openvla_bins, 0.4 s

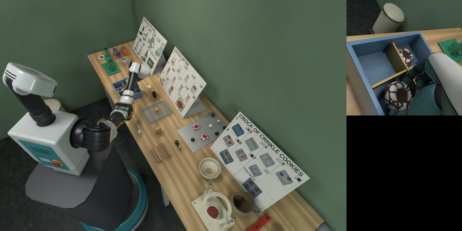R -292 -188 1417, -1 61 79, -93 -30 22, 31, tips 15 14 124, 15 76 125, 6 45 63, -10 42 56, -22 42 51. Base. Camera 1072, 0 -60 -80

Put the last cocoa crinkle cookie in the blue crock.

128 138 142 128 128 128 42 128 128 128 128 128 128 128 128 128 128 128 128 128 128 128 128 128 128
